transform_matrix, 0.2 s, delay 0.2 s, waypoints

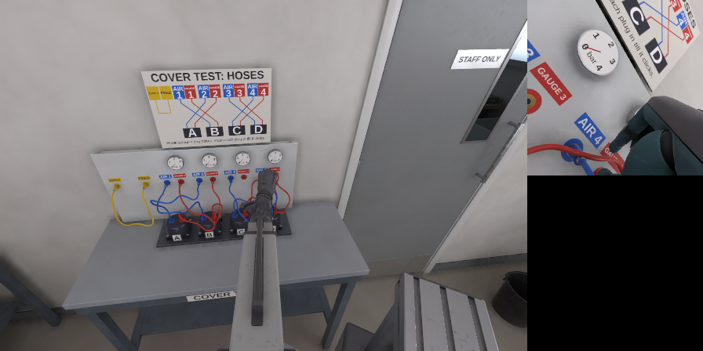R 341 -679 1093, 16 -88 -44, 23 -40 88, 7, tips 14 29 122, 15 66 123, 7 36 87, -9 31 78, -19 32 70. Base. Head -64 35. Camera -9 90 1696, 35 -74 -58, -90 -43 0
matrix: 0.958 0.235 0.162 0.341 0.248 -0.403 -0.881 -0.679 -0.141 0.884 -0.445 1.093; gripper: 0.007; thumb: 0.014 0.029 0.122; index: 0.015 0.066 0.123; middle: 0.007 0.036 0.087; ring: -0.009 0.031 0.078; little: -0.019 0.032 0.070
base: 0.000 0.000 0.000
head: -1.123 0.615

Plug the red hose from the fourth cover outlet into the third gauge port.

matrix: 0.956 0.241 0.170 0.347 0.257 -0.397 -0.881 -0.694 -0.145 0.885 -0.442 1.087; thumb: 0.015 0.029 0.122; little: -0.018 0.033 0.071
